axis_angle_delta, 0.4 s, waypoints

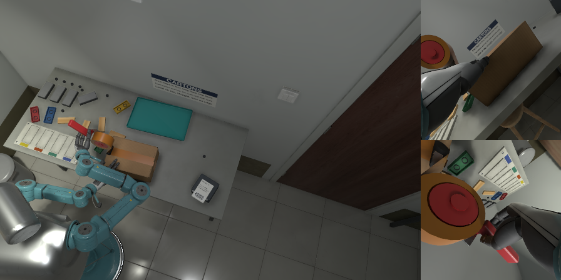R 583 -77 292, 100 -3 7, 7 77 -64, 16, tips 18 31 124, 20 62 125, 3 61 125. L 429 -184 40, 40 -18 -90, -83 34 -44, 34, tips 56 -104 74, 27 -148 91, 4 -158 96. Base. Camera -28 -658 1758, 41 -3 -91, 11 -99 8

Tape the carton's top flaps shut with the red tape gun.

right position: -0.6 -5.5 1.4; rotation: 0.99 -0.14 0.02 17.6; gripper: 0.1; thumb: 0.6 2.7 -1.1; index: 0.0 -1.7 -0.6; middle: 0.1 -0.8 -0.4
left position: 0.0 0.2 -1.0; rotation: 0.53 0.85 0.00 2.9; gripper: 1.8; thumb: 0.0 0.0 0.0; index: 0.0 1.3 1.4; middle: 0.1 1.4 1.5
